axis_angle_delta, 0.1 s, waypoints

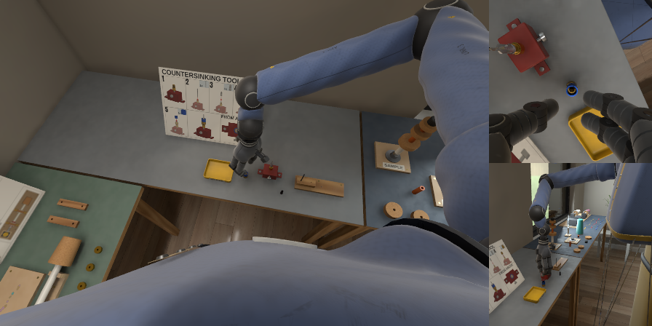R 531 -45 103, 2 4 -100, -66 75 2, 28, tips 0 -26 177, 15 25 178, -15 25 178. Camera 121 -10 916, 46 -3 -89, -7 -100 0

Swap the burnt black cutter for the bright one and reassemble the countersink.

position: 0.0 -0.3 -1.8; rotation: -0.29 0.10 0.95 4.7; gripper: 2.8; thumb: 0.0 0.0 0.0; index: 0.0 0.0 0.0; middle: 0.0 0.0 0.0
